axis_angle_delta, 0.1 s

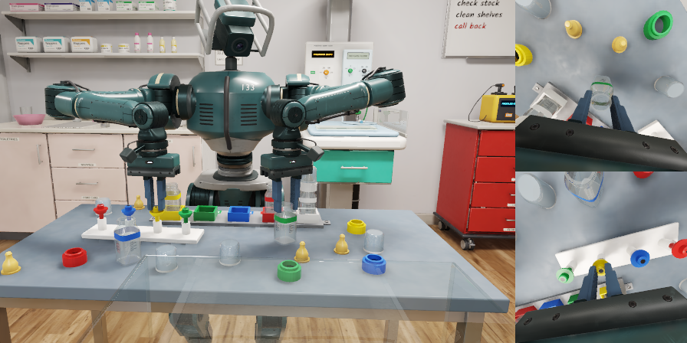R 437 -131 81, 0 0 -100, -9 -100 0, 15. L 447 174 89, 0 1 -100, 51 -86 -1, 33. Base. Camera 1267 150 354, -97 -5 -22, -5 100 1

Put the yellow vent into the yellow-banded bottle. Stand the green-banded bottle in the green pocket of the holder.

right position: 0.0 0.0 1.8; rotation: 0.80 -0.34 -0.50 0.1; gripper: 1.1
left position: -0.6 -1.1 1.1; rotation: 0.00 0.00 -1.00 7.0; gripper: 2.7
